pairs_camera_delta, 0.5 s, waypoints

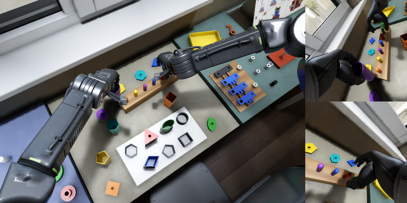R 41 -122 735, -5 38 92, -30 -89 35, 51, tips 12 7 104, 20 71 105, 6 71 105, -9 34 55, -18 33 49. L -135 -46 647, -5 37 93, -13 92 -37, 36, tips 13 -14 104, 20 -63 106, 5 -63 105, -8 -36 47, -18 -35 43. Base. Camera 1535, 5 -37 -93

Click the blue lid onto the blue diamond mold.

R: position x=-13 y=-85 z=+100 rotation rx=+0.2 ry=+3.7 rz=+7.4 grip=-1 thumb thumb_x=+0 thumb_y=+0 thumb_z=+0 index index_x=+0 index_y=+0 index_z=+0 middle middle_x=+0 middle_y=+0 middle_z=+0 ring ring_x=+0 ring_y=+0 ring_z=+0 little little_x=+0 little_y=+0 little_z=+0 | L: position x=+132 y=+10 z=-50 rotation rx=-1.3 ry=+6.7 rz=+15.5 grip=-15 thumb thumb_x=+1 thumb_y=-16 thumb_z=-3 index index_x=-2 index_y=+9 index_z=-2 middle middle_x=+0 middle_y=+7 middle_z=-2 ring ring_x=+0 ring_y=+0 ring_z=+0 little little_x=+0 little_y=+0 little_z=+0
